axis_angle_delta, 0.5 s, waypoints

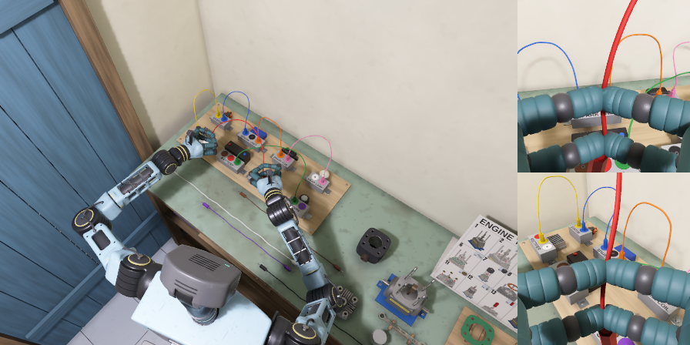R 593 83 252, 76 60 -24, 62 -79 1, 0, tips 19 -4 109, 19 7 109, -19 4 109, -19 -4 109. L 650 298 254, 89 -39 -23, -41 -91 -2, 0, tips 19 4 109, 19 -6 109, -19 -5 110, -19 5 110. Base. Camera -76 -228 1408, 47 23 -85, 39 -92 -3

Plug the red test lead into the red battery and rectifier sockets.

right position: 0.5 0.0 0.1; rotation: 0.68 -0.65 -0.35 2.0; thumb: 0.0 1.8 -2.0; index: 0.0 -2.5 -3.1; middle: 0.0 -2.5 -3.2; ring: 0.0 2.5 -3.2
left position: 0.3 -0.3 0.2; rotation: -0.73 -0.37 0.57 2.6; thumb: 0.0 -1.8 -2.0; index: 0.0 2.5 -3.1; middle: 0.0 2.5 -3.3; ring: 0.0 -2.5 -3.4
base: 0.0 0.0 0.0
